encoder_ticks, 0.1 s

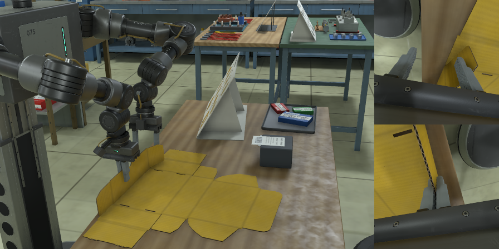R joints 85 8 -115 104 -63 -13 89, 433 -57 52, 3 5 -100, -100 -8 -4, 3. L joints 80 30 -112 123 -62 -25 93, 382 156 53, 5 -17 -98, 99 10 3, 70. Torso joints 793. Base. Camera 1185 -1060 726, -43 82 -37, 89 45 -3
3016,2139,744,3230,1327,1904,3064,3,2957,2388,777,3452,1348,1768,3105,70,793,0,0,2048

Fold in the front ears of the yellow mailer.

3014,2138,742,3227,1329,1905,3058,0,2962,2360,794,3379,1352,1809,3072,70,795,0,0,2048
